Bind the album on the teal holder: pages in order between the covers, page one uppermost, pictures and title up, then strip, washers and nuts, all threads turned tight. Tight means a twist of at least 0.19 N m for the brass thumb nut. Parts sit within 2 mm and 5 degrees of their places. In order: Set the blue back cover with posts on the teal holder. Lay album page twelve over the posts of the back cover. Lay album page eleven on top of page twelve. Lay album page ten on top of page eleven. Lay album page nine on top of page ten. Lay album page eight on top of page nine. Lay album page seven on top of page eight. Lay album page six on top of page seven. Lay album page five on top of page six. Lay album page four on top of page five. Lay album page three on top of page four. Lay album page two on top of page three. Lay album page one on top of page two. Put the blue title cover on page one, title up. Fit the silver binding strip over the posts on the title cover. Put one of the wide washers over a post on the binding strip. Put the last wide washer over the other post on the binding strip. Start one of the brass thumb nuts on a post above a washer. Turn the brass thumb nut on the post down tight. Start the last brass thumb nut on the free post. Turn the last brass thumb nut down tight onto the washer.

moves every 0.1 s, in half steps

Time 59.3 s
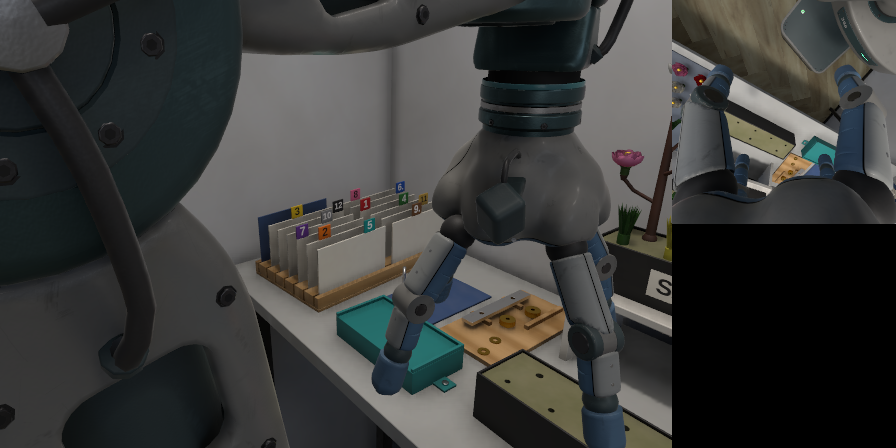C521 R532554330500600500465500594160t500407658i593500658m500593658r407500658e482498280

hold
B505500500
B518500500
B530500500
B532500501
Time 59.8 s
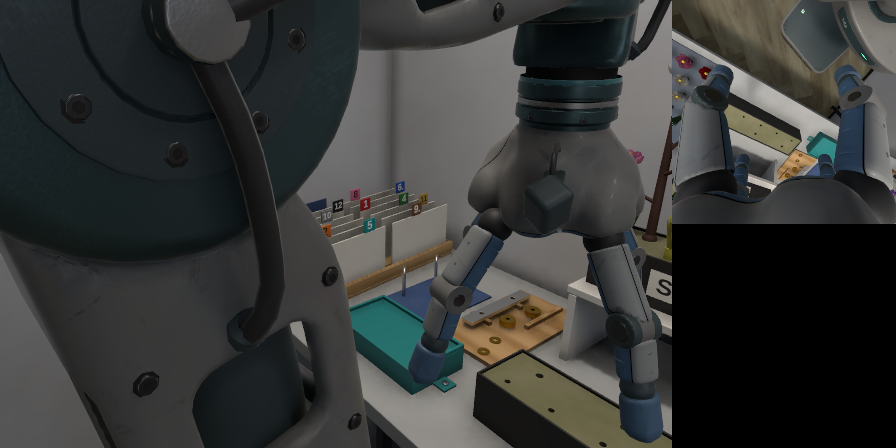C521 R541554333500600500465500594160t500407658i593500658m500593658r407500658e488498282

B523500501
hold
hold
hold
hold
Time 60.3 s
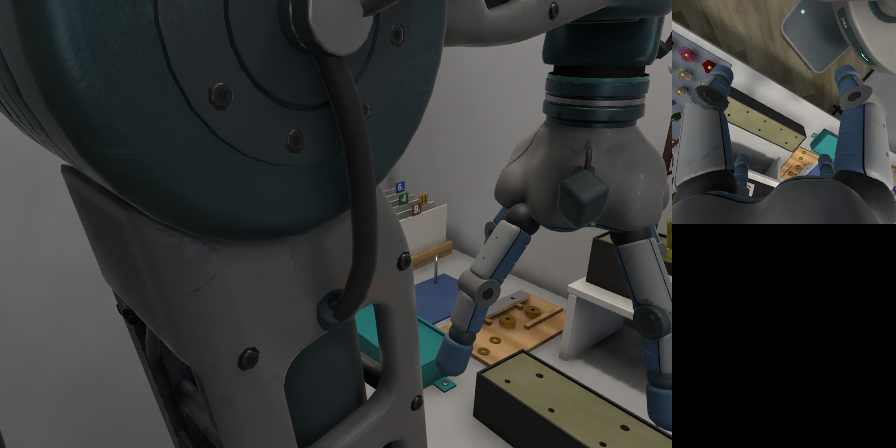C521 R544554335500600500465500594160t500407658i593500658m500593658r407500658e494498284

hold
hold
hold
R496508537500502500500t500503500i497500500m500497500r503500500e501504528
R492516573500504500500t500512500i488500500m500488500r512500500e505506553
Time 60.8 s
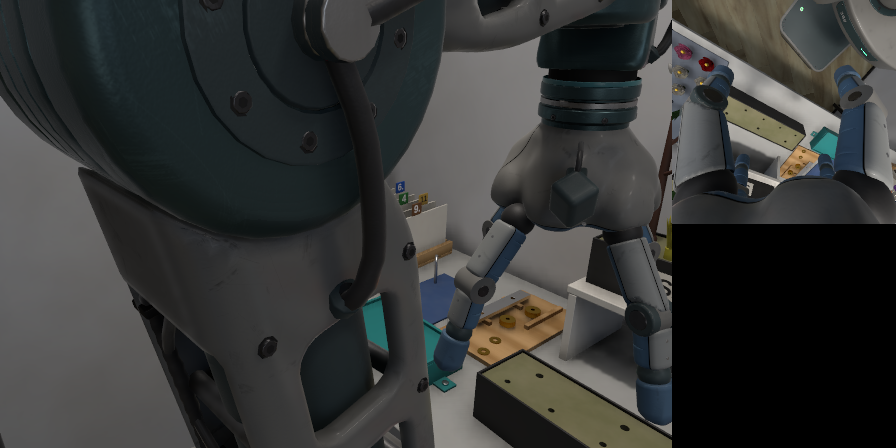C521 R544555339500600500466500594160t500409658i591500658m500591658r409500658e494498286

R490520595500506500500e511504563
R487520604500508500500t500511499i489500499m500489499r511500499e520498572
R486524618500508500500t500511499i490500499m500490499r510500499e530494582
R486530631500508500500t500512500i489500500m500489500r511500500
R486530631501508498500t500513500i488500500m500488500r512500500
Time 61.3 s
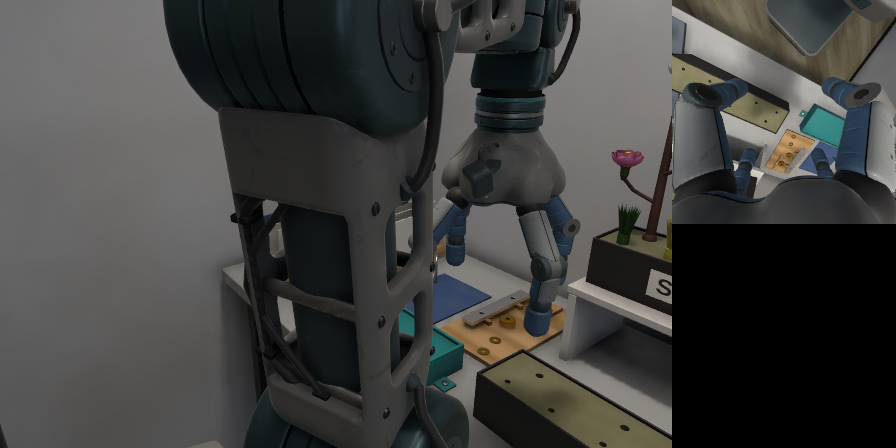C521 R540562370499600499473500596126t500429657i573500657m500573657r427500657e501497307

R485528628501508498500t500513500i488500500m500488500r512500500
R486528631501508498500t500512500i488500500m500488500r512500500
R486530631503508499500t500512500i488500500m500488500r512500500
R487530629503508499500t500512500i488500500m500488500r512500500
R487528629503508499500t500512500i488500500m500488500r512500500
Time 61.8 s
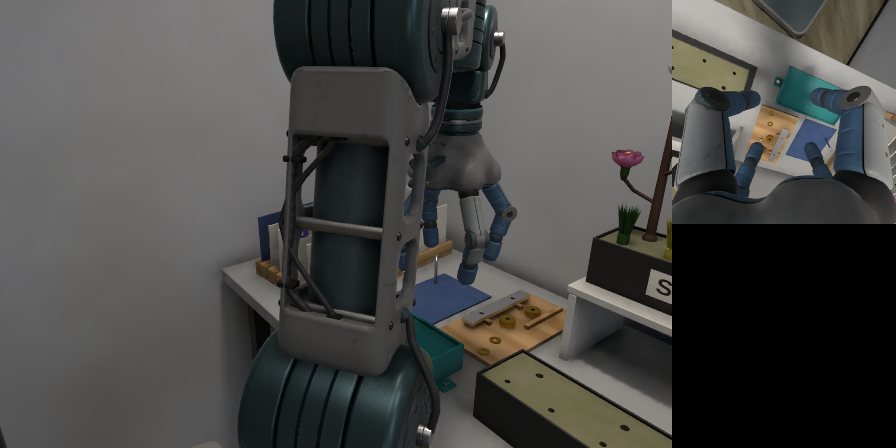C521 R537570405500600499481501598089t500448657i556500658m500556658r444500658e508499337

R486528631502508501500t500512500i488500500m500488500r512500500
R486530631503508499500t500512500i488500500m500488500r512500500
R489530630503508499500t500512500i488500500m500488500r512500500
R488530628503508499500t500512500i488500500m500488500r512500500
R488530623501508498500t500512500i488500500m500488500r512500500
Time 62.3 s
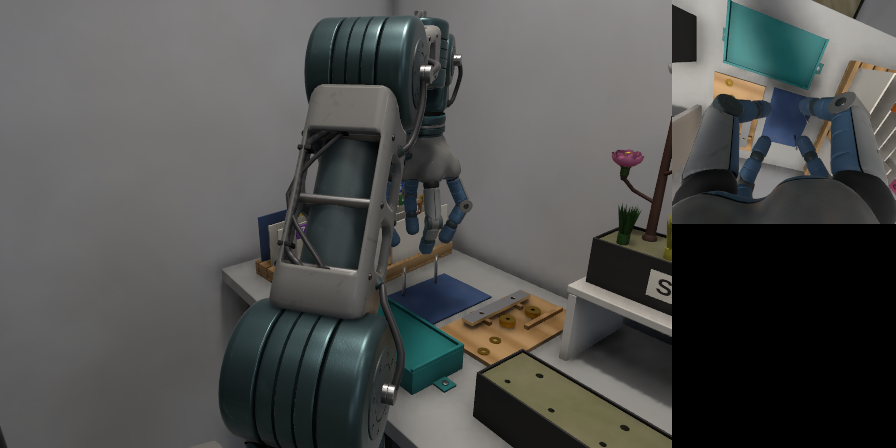C521 R533578440499600499488501599052t500467657i538500658m500538658r462500658e509509369

R490532606501506498500t500512500i488500500m500488500r512500500
R493534585503504499500t500512500i488500500m500487500r513500500
R497536551t500508500i487500500m500487500r513500500
R501536523503502499500t500505500i488500500m500488500r512500500
R503526506t500504499i495500498m500495498r505500498
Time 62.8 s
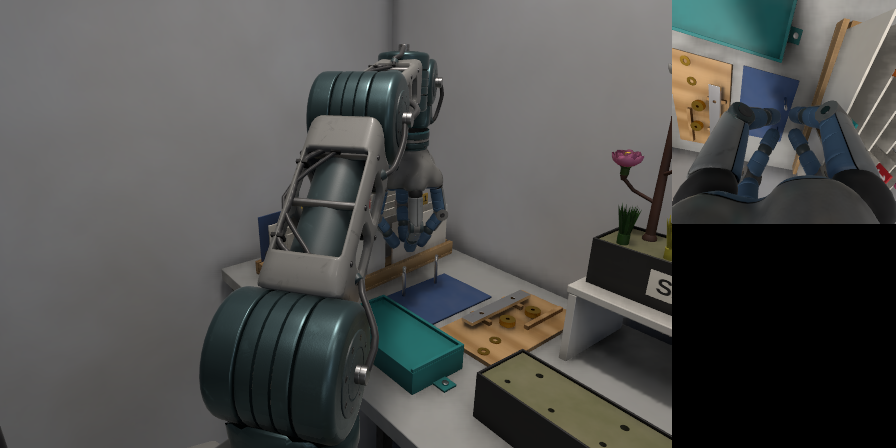C521 R531587456500600499491501600021t500481658i521500658m500521658r479500658e508522388

R502516501t500512495i485500493m500485493r515500493
Rt500504498i494500497m500494497r506500497
R501502498t500507496i485500494m500485494r514500494
Rt500494503i504500504m500505504r496500504
Rt500501501i499500500m500499500r501500500
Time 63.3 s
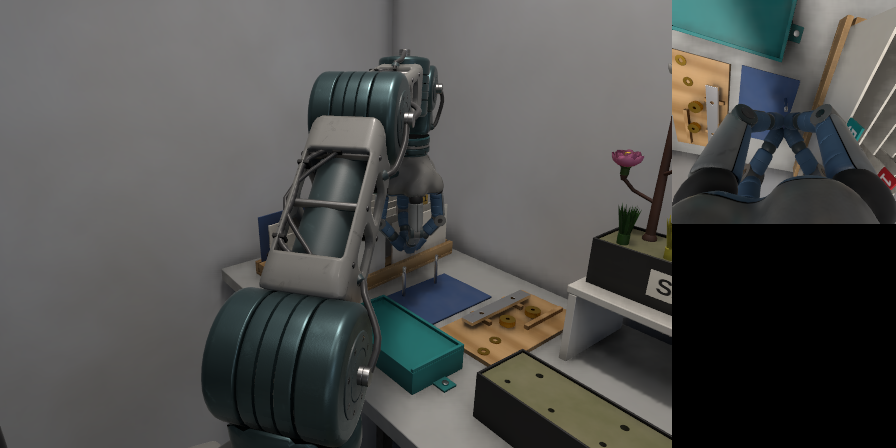C521 R531588456500600500491500600008t500486655i513500655m500513655r487500655e508522387

Rt500494503i506500503m500506503r494500503
Rt500497501i504500502r496500502
hold
hold
R496524500
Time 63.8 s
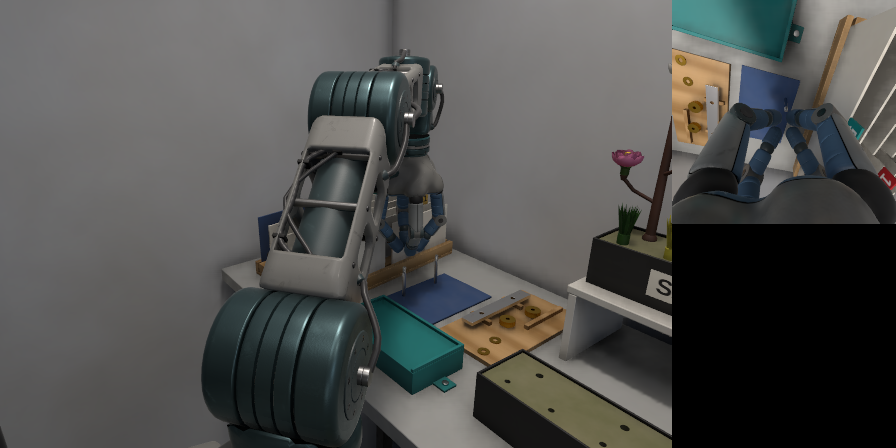C521 R531589456500600500491500600016t500483657i517500657m500517657r483500657e509522387

R494548499
R494552499
R498542499
R498528499
R500516500
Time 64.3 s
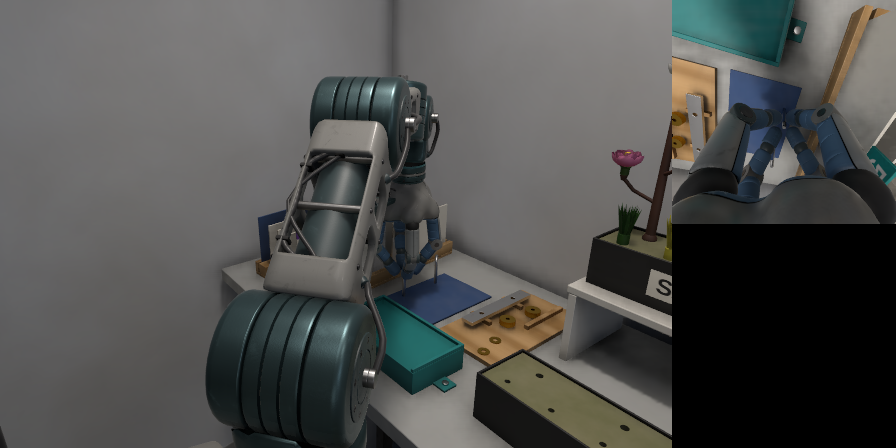C521 R530600456500600500491500600016t500483657i517500657m500517657r483500657e509524388

R500508500
hold
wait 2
Rt500504500i495500500m500496500r505500500
hold
Rt500504500i495500500m500496500r505500500
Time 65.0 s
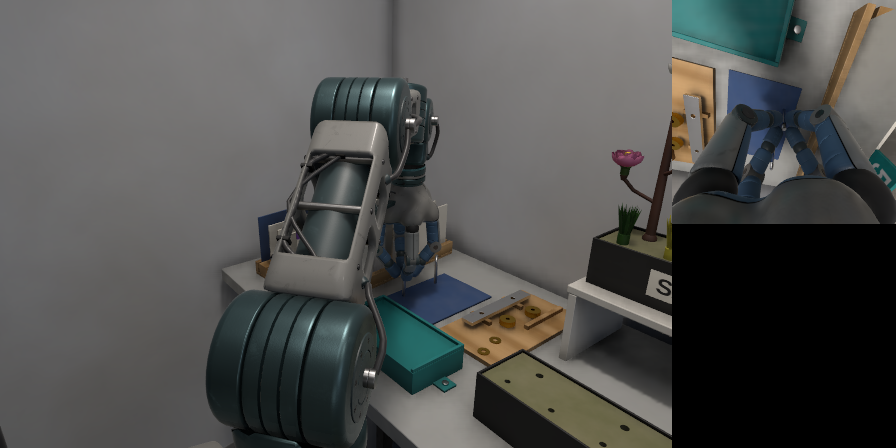C521 R530601456500600500491500600011t500485657i514500657m500515657r486500658e509524388

Rt500504500i495500500m500496500r505500500
Rt500504500i495500500m500496500r505500500
Rt500505500i495500500m500495500r505500500
Rt500505500i499500499m500495500r501500499
Rt500499500m500494500
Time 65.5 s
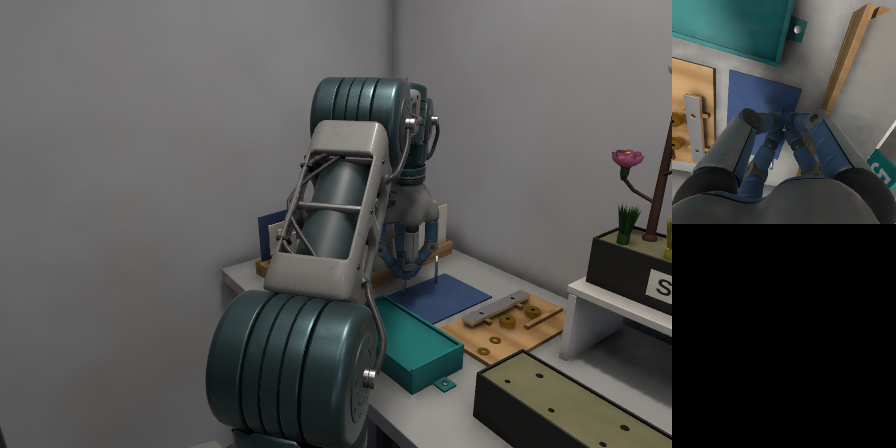C521 R530600456500600500491500600003t500490658i511500659m500511658r489500659e509524388

Rt500505497i490500495m500492496r510500495
Rt500514491i476500486m500479486r524500486
Rt500523485i466500477m500469476r534500477
Rt500524484i465500474m500468474r535500474
R501484498
R501458498t500523485m500469475
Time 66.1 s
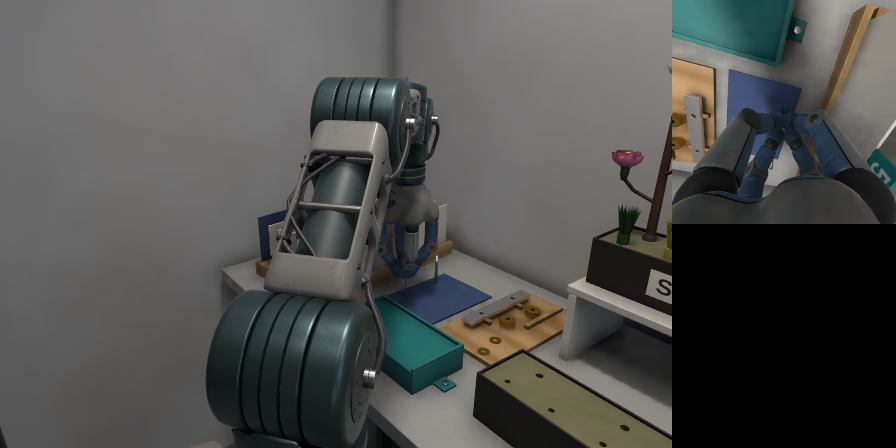C521 R530600455500600500491500600000t500491657i509500657m500509657r491500658e509524387

R499440497500504500500
R497436496500508500500m500469476
R496448491500516500500
R495462484500526500500
R493476476498534499500
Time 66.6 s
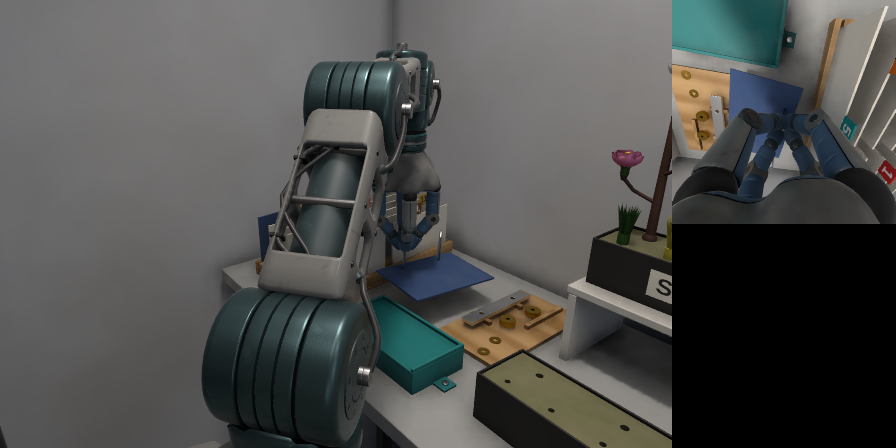C521 R530586453500600500504500600000t500491657i509500657m500509657r491500658e507519385

R491486475497538501500
R490492472499544502500
R492496468500550500500
R489498465500552500500
R489498467499552502500
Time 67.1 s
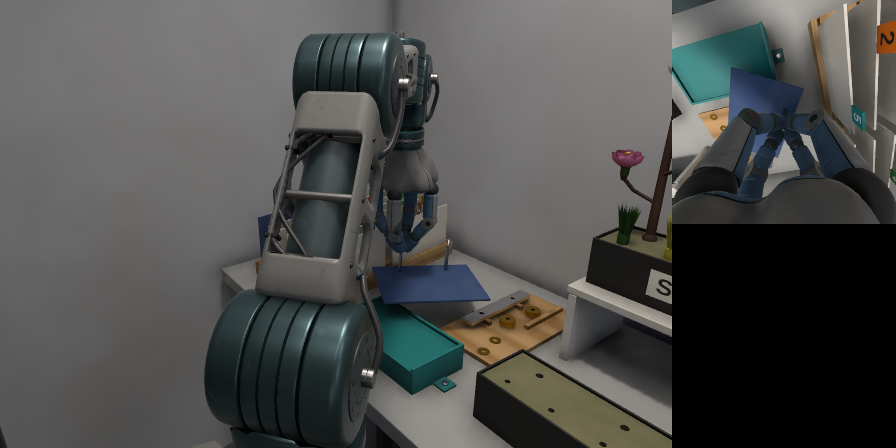C521 R527584446500600500544500590000t500491657i509500657m500509657r491500658e506512377

R489498465499552502500i466499475r534499474
R489500465497554501500i466499475r534499474
R489500467497554501500i467499475r534499474
R489498467499552502500i467499475r534499474
R491498466499552502500i467499475r534499474
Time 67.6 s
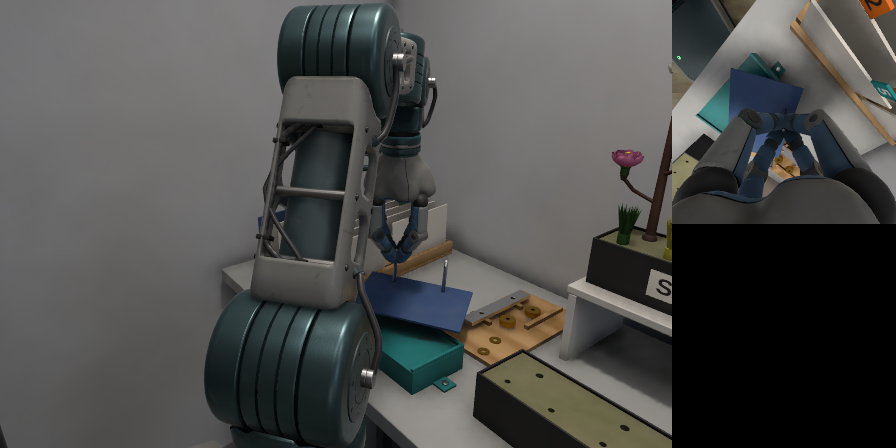C521 R524584437498600500582502558000t500491657i509500657m500509657r491500658e503506369

R491498466499552502500i467498475r534498474e499486468
R491500470500546500500i467498475r534498474
R492500473500538500500i467498475r534498474
R492500477499534502500i467498475r534498474
R494502481499532502500i467498475r534498474
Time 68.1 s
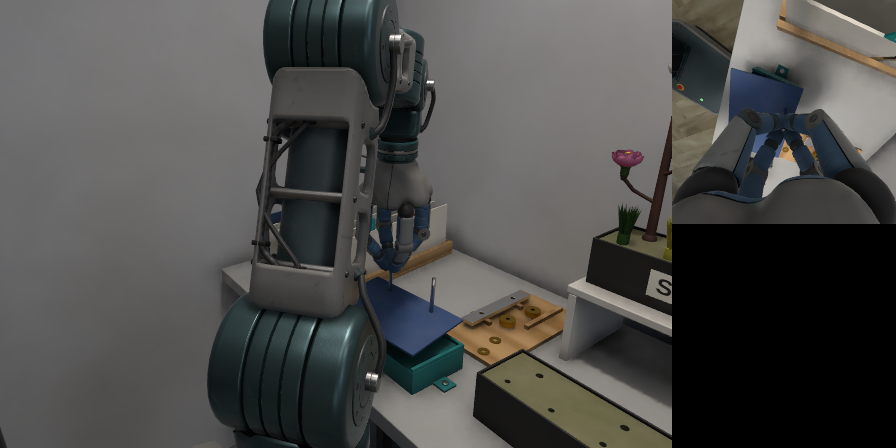C521 R522584429498600501598502521000t500491657i509500657m500509657r491500658e502503361

R495504484499526502500i467498475r534498474
R495508488497516501500i467498475r534498474
R498508495498508499500i467498475r534498474
R501504498500502500500i467498475r534498474
Ri467498475r534498474
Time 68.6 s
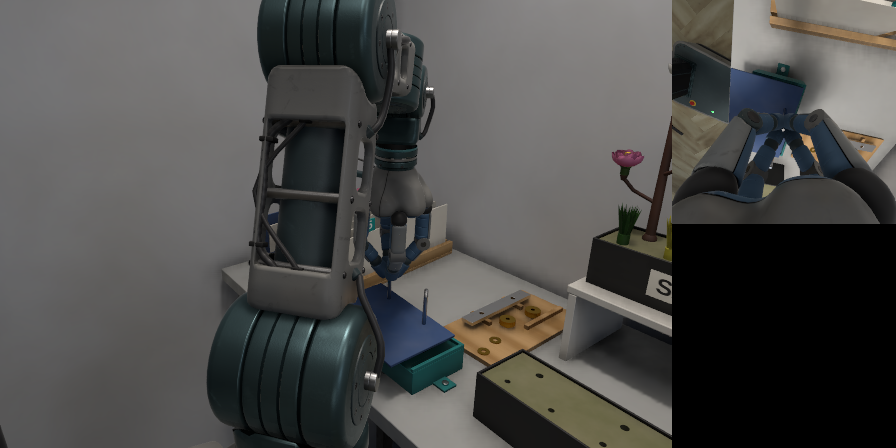C521 R521586426497600500600503507000t500491657i509500657m500509657r491500658e501502360

R500498500i467498475r534498474
Ri467498475r534498474
Ri467497475r534498474
Ri467497475r534497474
R500504500i467497475r534497474
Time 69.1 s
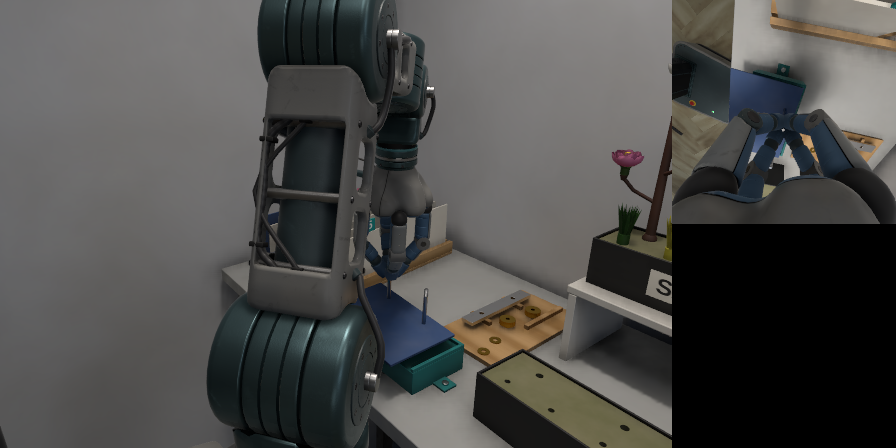C521 R521585426497600501600503507000t500491657i509500657m500509657r491500658e501502360

R501512498i467497475r534497474
R501516498t500523484i467497475r534497474
R501518498500498500500i467497475r534497474
R502514496i467497475r534497474
R506506494i467497475r534497474
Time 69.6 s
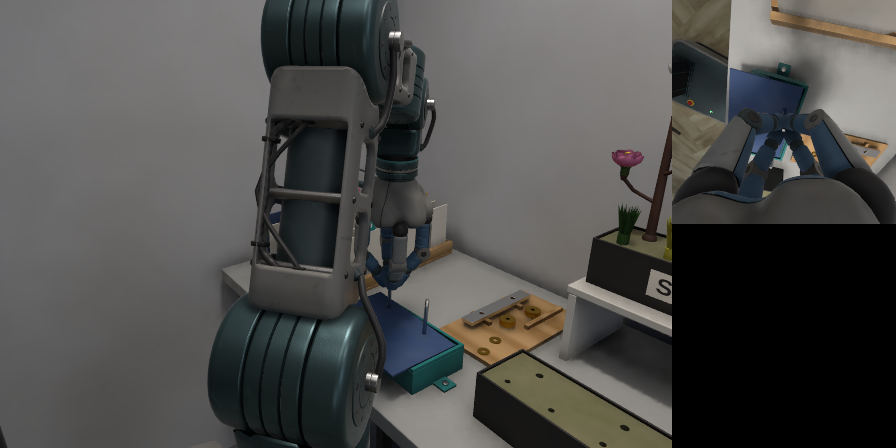C521 R521590426497600500600503508000t500491657i509500657m500509657r491500658e502502360

R505502496498500499500t500522485i467497475r534497474
R500504500495500497500i467497475r534497474
R498508504493500496500i467497475r534497474
R498508504493500496500i467497475r534497474
R500506504i467497475r534497474
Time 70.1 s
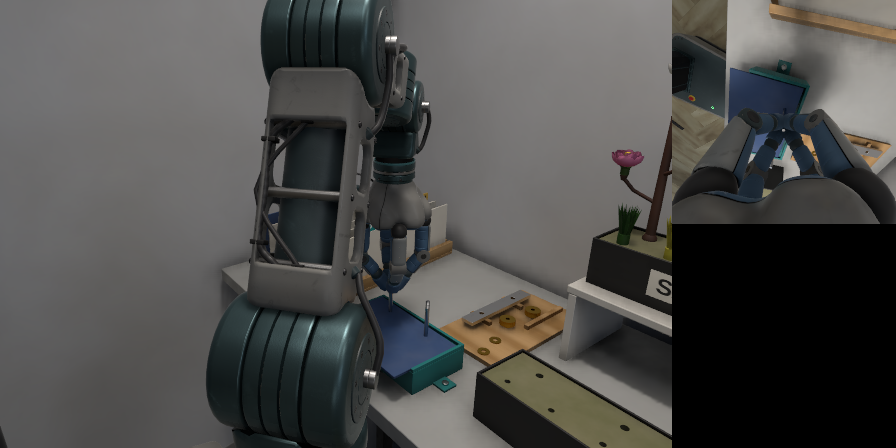C521 R521591426499600496600501508000t500491657i509500657m500509657r491500658e501503363

R505502507i467497475r534497474
R508500507i467497475r534497474
Ri467497475m499469476r534497474
Ri467497475m499469476r534497474
Ri467497475m499469476r534497474
Ri467497475m499469476r534497474
Ri467497475m499469476r534497474
Ri467497475m499469476r534497474
Rt500512493i482498489m500483489r519498488
Rt500499500i499500500m500499500r499500500
Rt500498500i502500500m500502500r498500500
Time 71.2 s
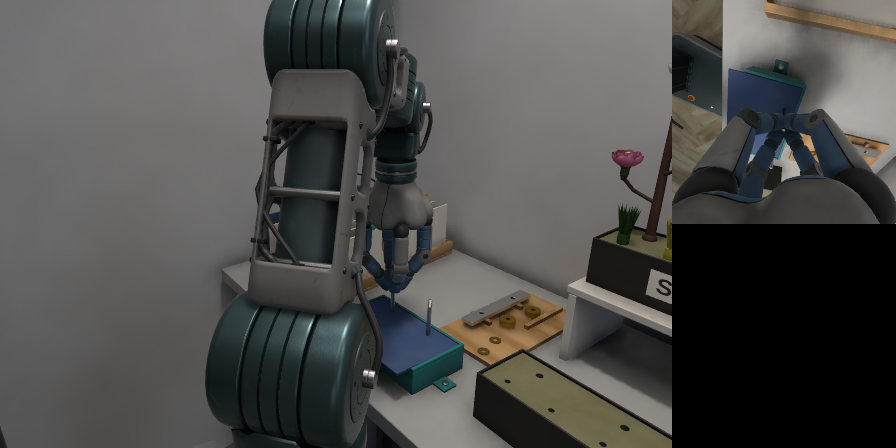C521 R522591427499600496600501508001t500490657i509500658m500510657r490500658e502504365

Rt500496500i504500500m500504500r496500500
Rt500492499i510500499m500509499r491500499
Rt500491500i510500499m500509500r491500499
Rt500494500i507500500m500506500r494500499
Rt500498501i502500500r498500500
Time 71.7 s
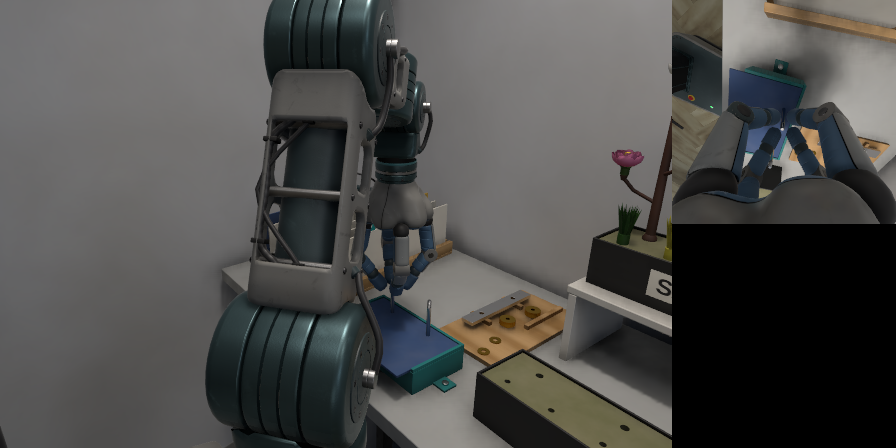C521 R522591427499600496600501508020t500480657i520500657m500519657r480500657e502504365

hold
Rt500501500
Rt500501500
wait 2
R500496500
R500484500e500484500
R500468500e500466500
R500454500e500456500
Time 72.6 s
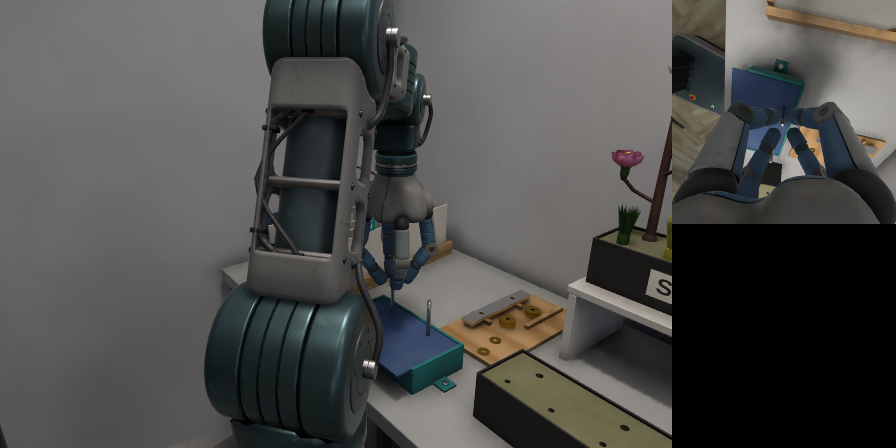C521 R522588427499600496600501508020t500481657i519500657m500519657r480500657e502500364

R500446500e499456497
R500450500e498458499
R501458498e500460500
R500462500e500460500
R500462500e500460500
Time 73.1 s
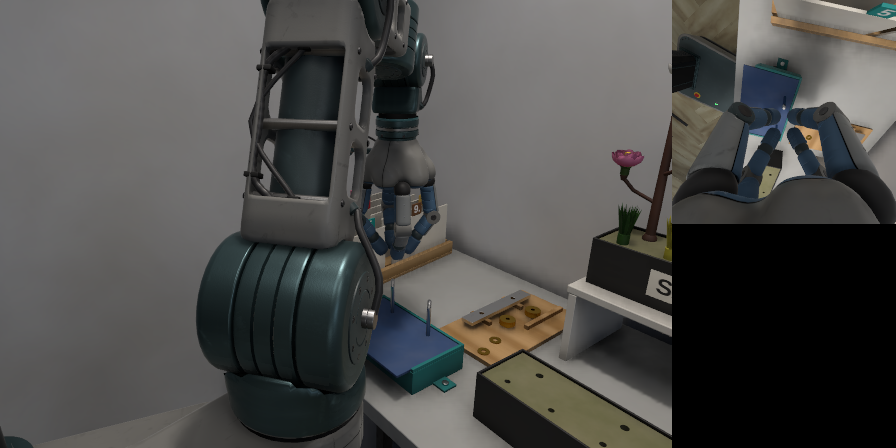C521 R522575427499600496600501508020t500481657i519500657m500519657r480500657e501489364

R500462500e500460500
R500470500e501462503
Re501474503
hold
R500500500
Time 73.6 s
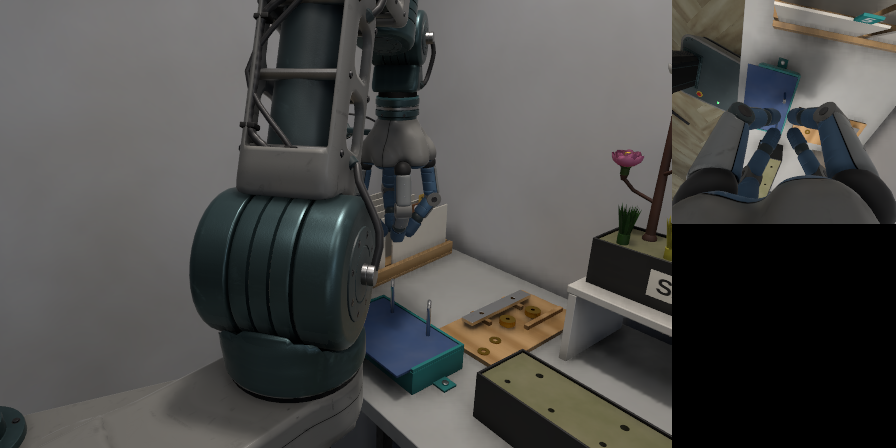C521 R522569427499600496600501508020t500481657i519500657m500519657r480500657e502481365

hold
hold
R496498512499472497500t500498500i502500500m500502500r498500500
R493496526498442495500
R491496534499432493500m500502500
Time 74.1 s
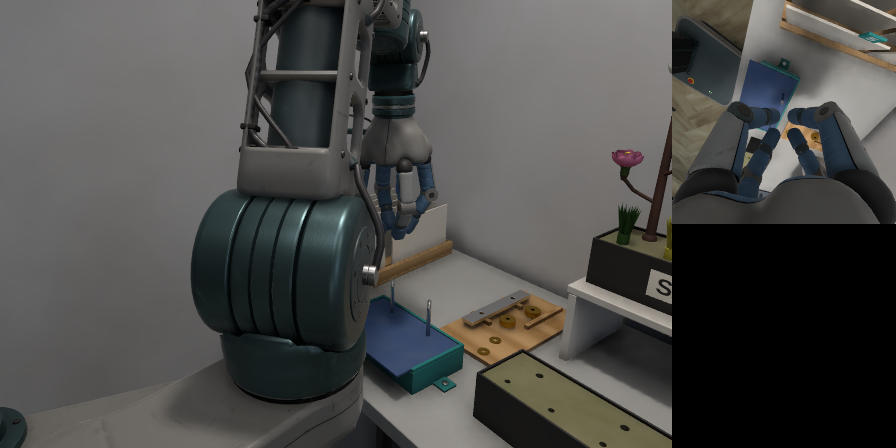C521 R522569430502600495596499528022t500479657i521500657m500520657r479500657e501482367

R492494532499432493500
R493494530499432493500
R490496531499430493500
R490498531501430494500
R492496532503432495500
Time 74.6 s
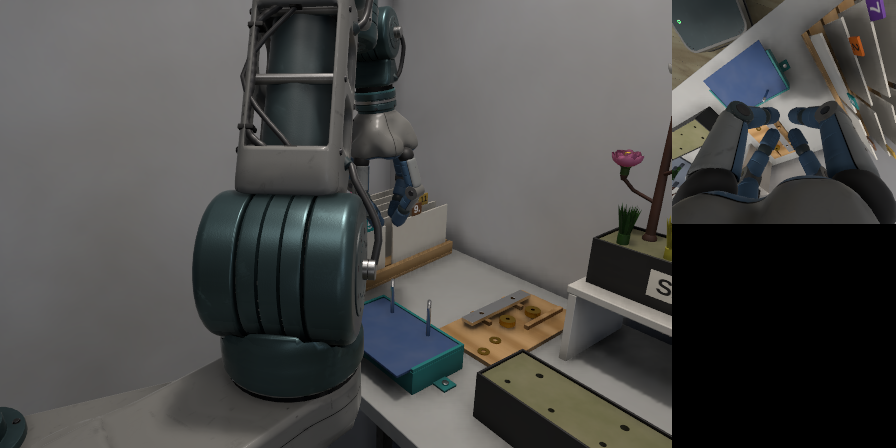C521 R520568439510599499560495580024t500479657i521500657m500521657r478500657e498484371

R494494528503432495500
R493496530503432495500
R493496530503432495500
R493496530505432496500
R493496530506432497500
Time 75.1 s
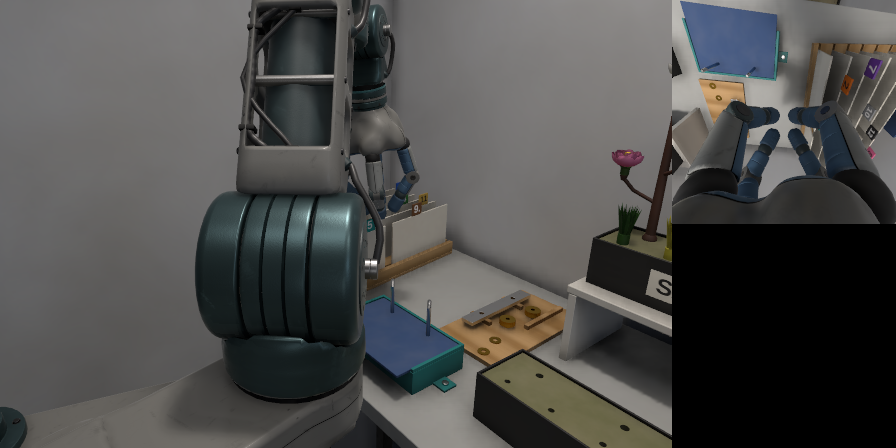C521 R518567447512599509500491600024t500479657i521500657m500521657r478500657e497485372

R494496528505432498500
R495494529505432498500
R495496531507432499500
R495496531507432499500
R495496529506432501500
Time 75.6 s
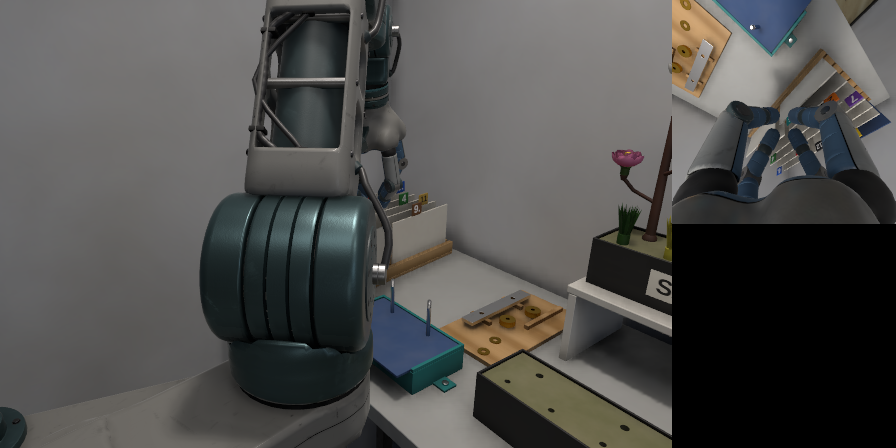C521 R516566456504598520441486579024t500479657i521500657m500521657r478500657e501487373

R495496529506432501500
R495496529506434501500
R498496524505446503500
R498498517504462502500
R498500508502480501500
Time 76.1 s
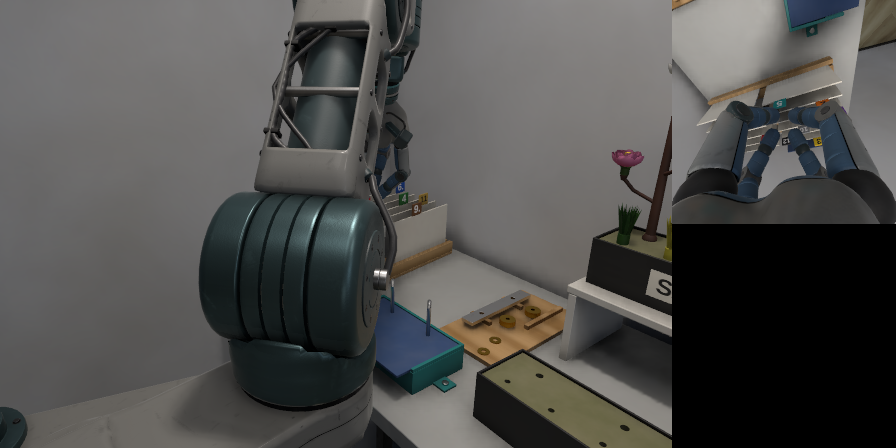C521 R515565463491597523409483538024t500479657i521500657m500521657r478500657e507492378

hold
hold
R500498500502500501500
hold
hold
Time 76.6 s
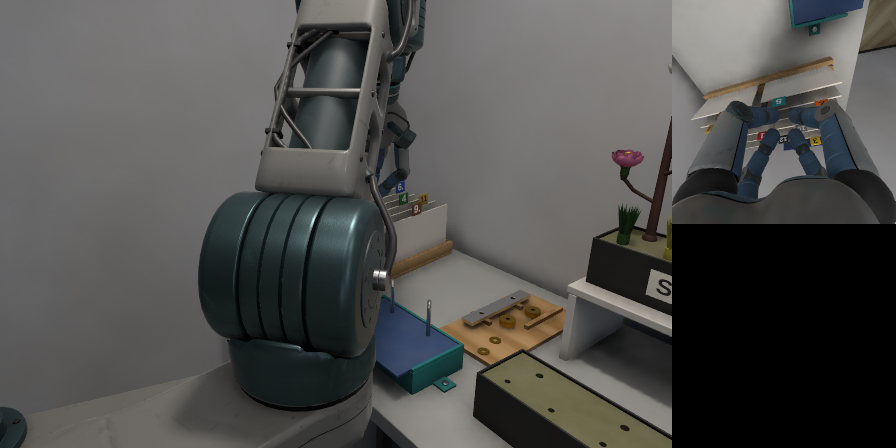C521 R514565463490597523408482535024t500479657i521500657m500521657r478500657e507492378

B501500501
B509500509
B522500525
B537501542
R501504503 B548502555
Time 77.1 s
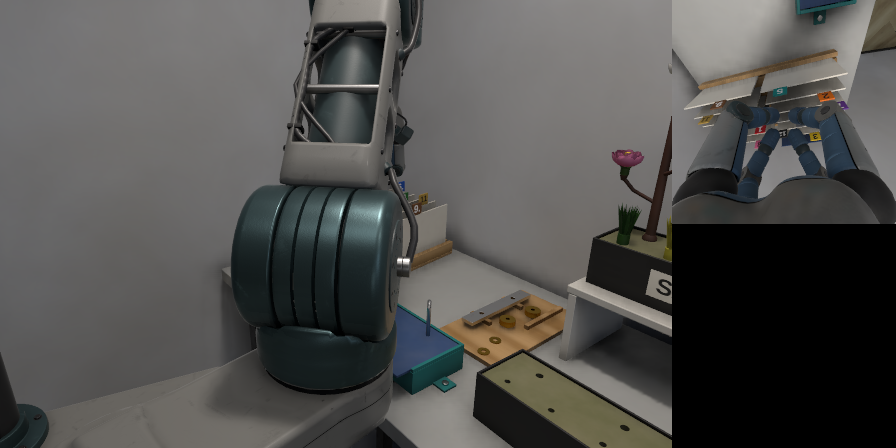C521 R512564470489597523406482529024t500479657i521500657m500521657r478500657e511492385

R498502504 B554503561
B554503560
B549503553
B539502542
R499498497 B526501527
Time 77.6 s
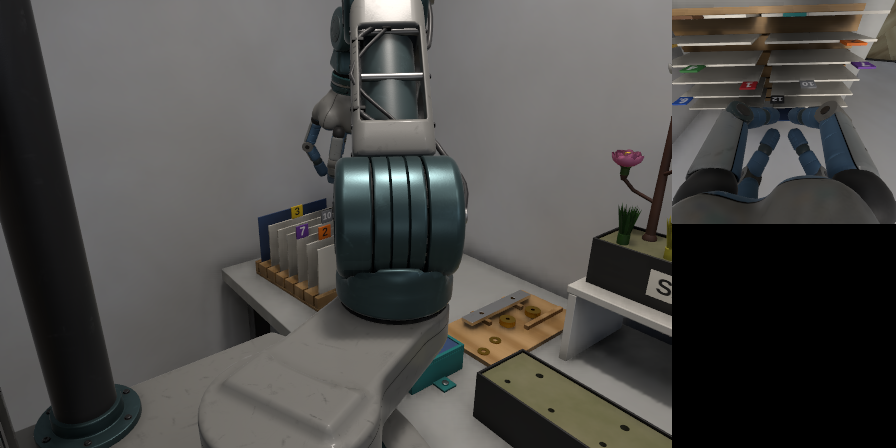C521 R499565492484597520402482508024t500479657i521500657m500521657r478500657e516492409

B511501510
R502498496
hold
hold
R502500501
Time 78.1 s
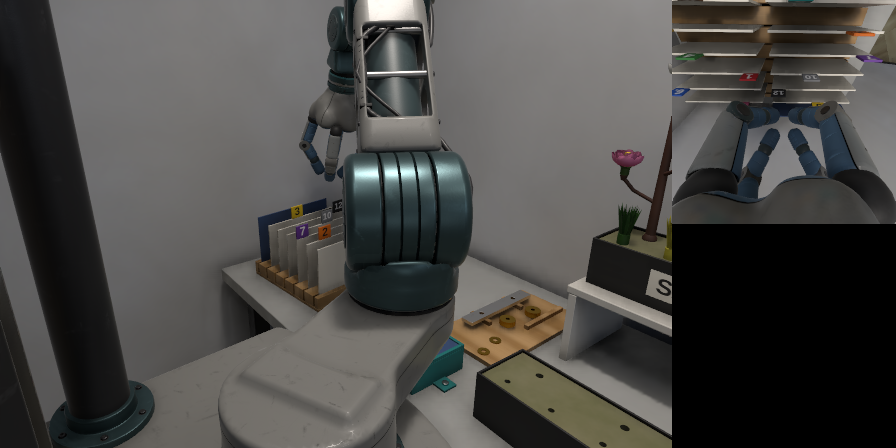C521 R498565494484597520402482506024t500479657i521500657m500521657r478500657e517492411

hold
hold
hold
B500500500
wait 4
R507532504486500488500
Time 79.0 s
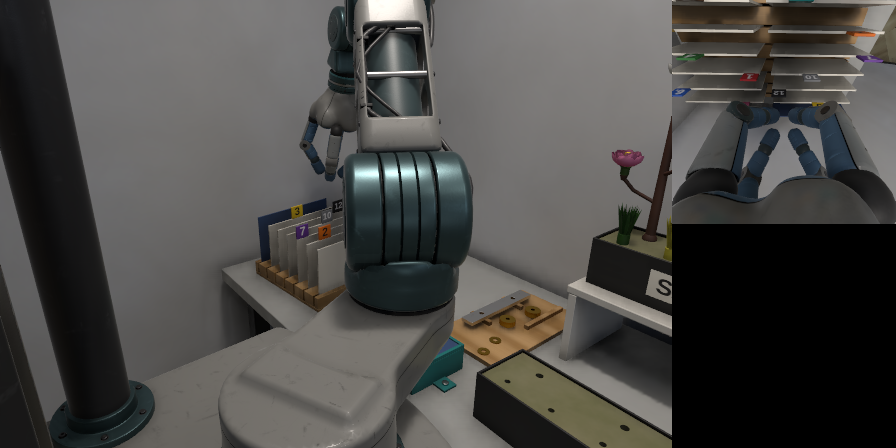C521 R499565494485597519402483506024t500479657i521500657m500521657r478500657e517492411

R511564506472502476500
R505576507472502476500
R504564502480502482500
R508544498490502490500
R503530499
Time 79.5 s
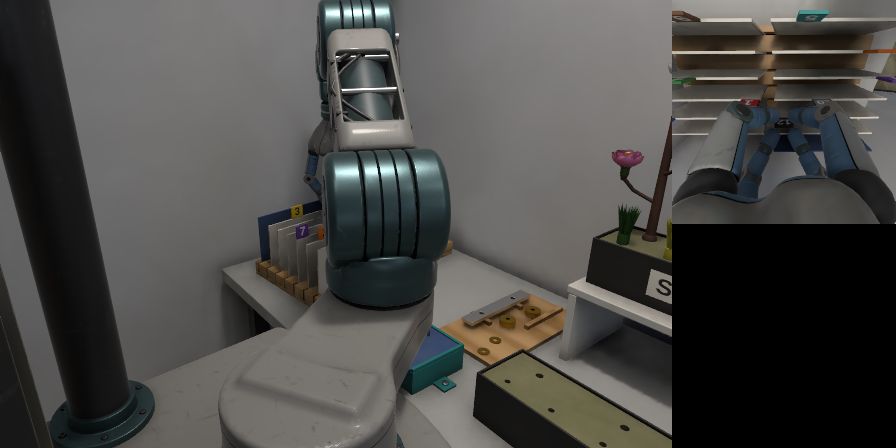C521 R501581494499600500400499510024t500479657i521500657m500521657r478500657e508504423

R500516500
R498504499
hold
hold
Rt500505500i495500500m500495500r505500500
hold
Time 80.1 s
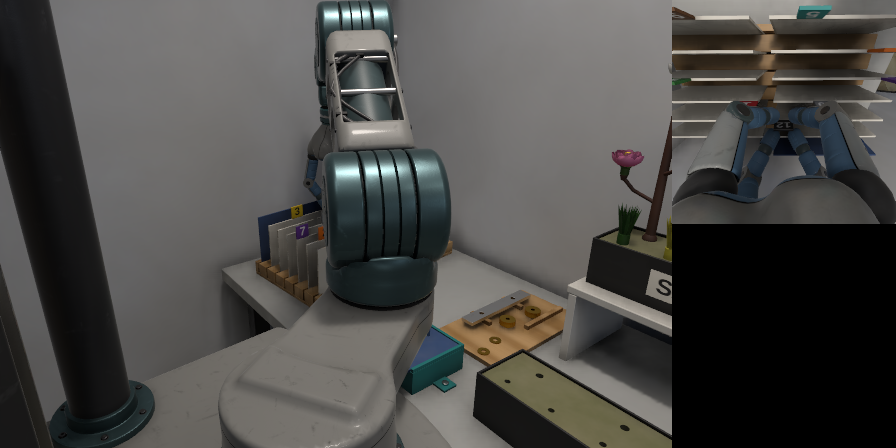C521 R501582494500600501400500509022t500480658i521500657m500521657r479500658e508504423

Rt500505500m500495500r505500500
Rt500505500i495500500m500495500r505500500
Rt500505500i495500500m500495500r505500500
Rt500505500i495500500m500495500r505500500
Rt500501500i495500500m500499500r501500500
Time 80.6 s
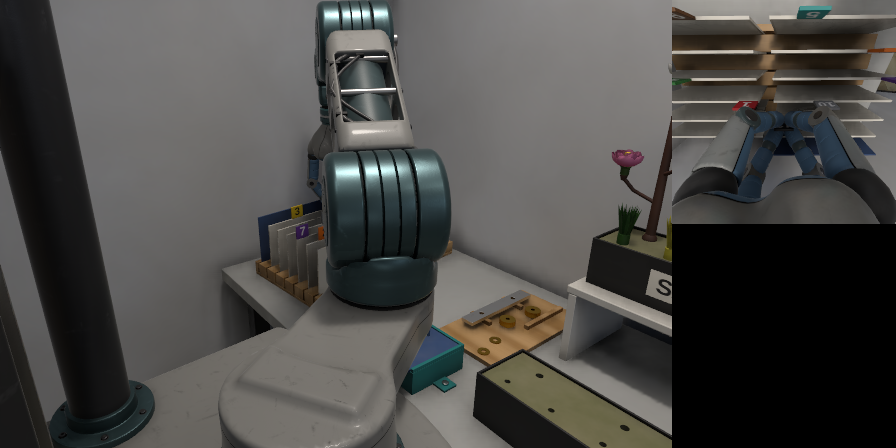C521 R501582494500600501400500510008t500487658i514500658m500514658r486500658e508504423

Rt500508495i488500493m500487493r513500493
Rt500517489i476500484m500475483r525500483
Rt500523485i468500475m500466475r534500475
Rt500521486
Ri470500477m500469477r531500477
hold
Rt500520487
hold
R500498500
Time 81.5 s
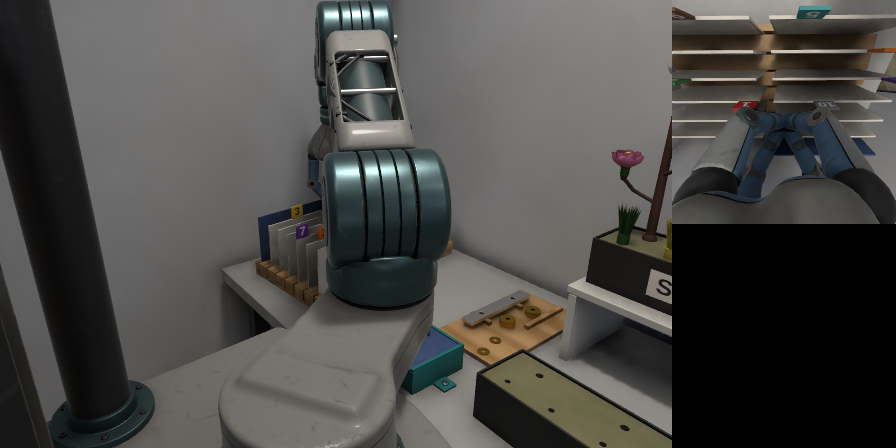C521 R501582494500600501400500509003t500490656i511500656m500511656r489500656e508504423

R500494500
R500478500
R504462497502500501500
R510452490511498508500
R518450480520498518500
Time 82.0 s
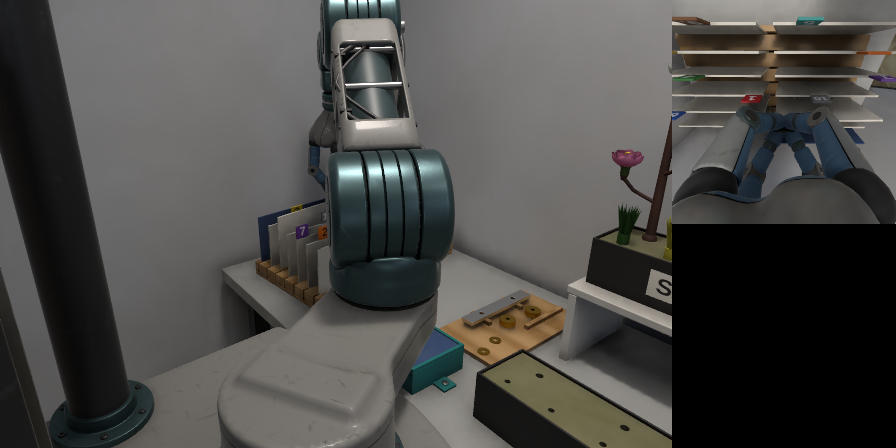C521 R502574493496600506400496509003t500490656i511500656m500511656r489500656e510500420

R528444470529500527500
R529440463533500531500
R529428459537500533500
R530420462537500533500
R524430468529500527500
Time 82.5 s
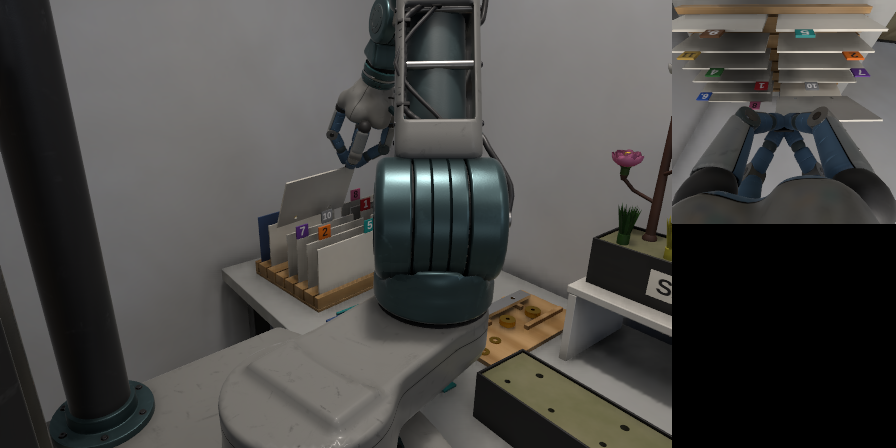C521 R509556485471589536405468503003t500490656i511500656m500511656r489500656e528484395

R518450476521500520500
R508474489511498513500
hold
hold
hold
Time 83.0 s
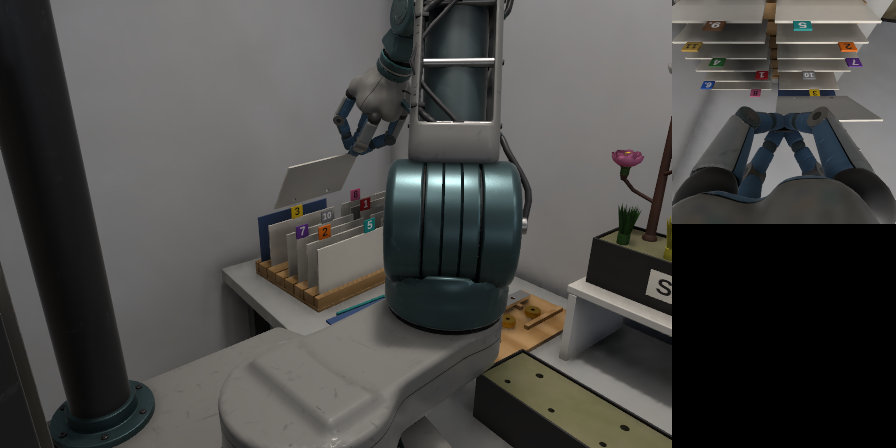C521 R510551483465584542408461500003t500490656i511500656m500511656r489500656e532482387

B499500499
B493500494
B482500484
B469501473
R498496495 B457501463
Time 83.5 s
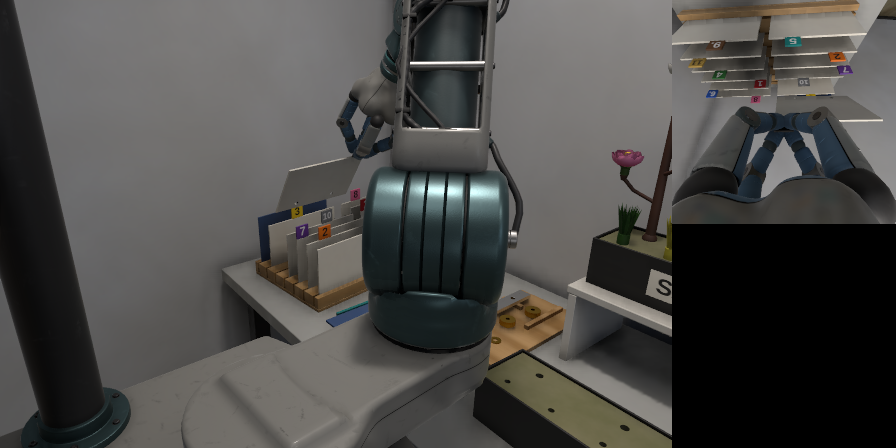C521 R513551475467584544408461506003t500490656i511500656m500511656r489500656e529482381

B448502456
R499500497 B443503451
R501500498500502500500 B440503448
B439503450
B441502452
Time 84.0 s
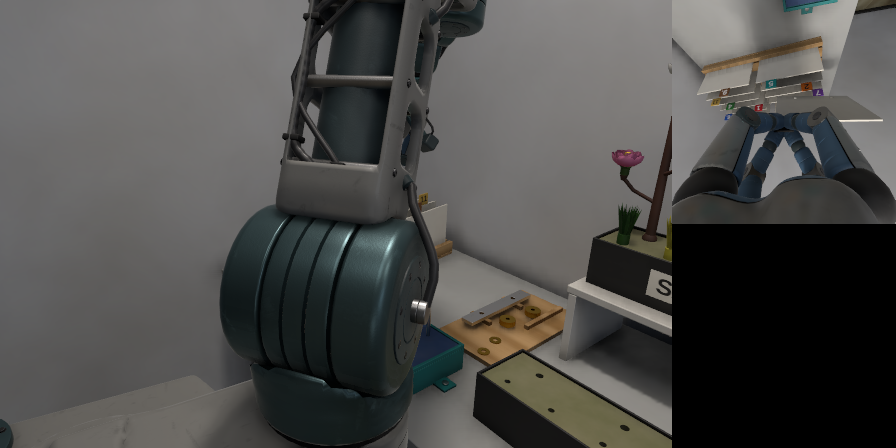C521 R514551449477584550411461524003t500490656i511500656m500511656r489500656e513482354

B447502456
B456502462
B467501471
B479501483
R500502504500498500500 B491500494
